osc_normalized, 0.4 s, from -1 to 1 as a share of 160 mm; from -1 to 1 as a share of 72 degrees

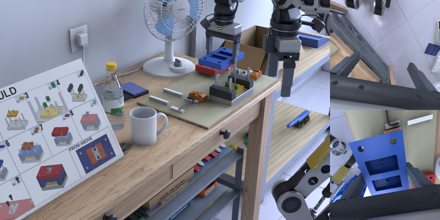R 395 -271 159, 1 0 -100, 75 -66 0, 90. L 339 219 282, 0 0 -100, 0 100 0, 110. Base. Camera 668 1279 754, -5 -89 -46, -100 5 0

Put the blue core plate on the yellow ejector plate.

[-0.229, -0.015, -0.180, 0.000, 0.000, 0.000, -0.45, 0.000, 0.000, 0.000, 0.000, 0.000, 0.000, -1.00, 0.000, 0.000, 0.000]
